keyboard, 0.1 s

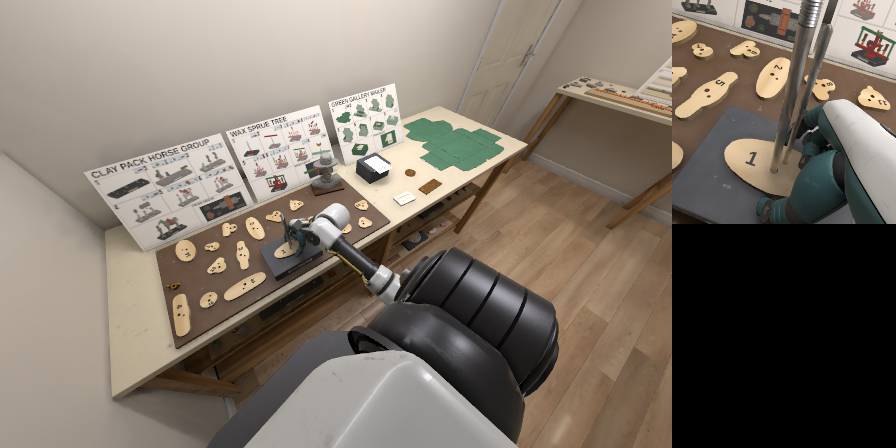R -150 631 431, -38 89 -27, -58 0 82, 41, tips 15 8 124, 15 85 126, 6 43 68, -10 41 60, -22 40 55. Base. Head -45 50. Camera 694, 0 77 64, 100 0 0

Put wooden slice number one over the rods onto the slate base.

> d8 r8 w9 e2 x15 thumb 0 -3 0 index 0 3 0 middle 0 0 1
